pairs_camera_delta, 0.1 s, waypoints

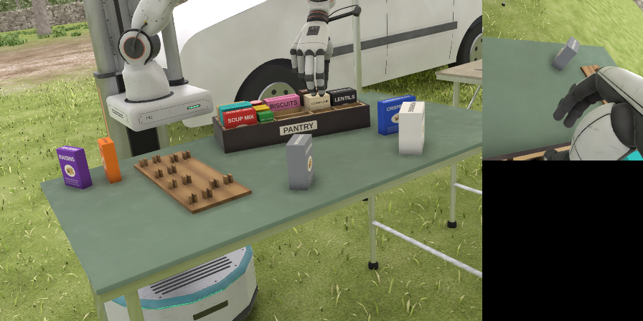R 240 -222 1487, 10 93 35, -40 36 -84, 48, tips 22 31 176, 34 100 178, 9 100 178, -14 57 94, -30 55 85. Base. Camera 491, -12 -93 -34

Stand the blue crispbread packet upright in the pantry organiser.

position x=+55 y=-1 z=-8 rotation rx=-1.2 ry=-9.8 rz=-5.0 grip=+1 thumb thumb_x=+0 thumb_y=+0 thumb_z=+0 index index_x=+0 index_y=+0 index_z=+0 middle middle_x=+0 middle_y=+0 middle_z=+0 ring ring_x=+0 ring_y=+0 ring_z=+0 little little_x=+0 little_y=+0 little_z=+1 | base forward=+0 left=-1 turn_left=+0.0
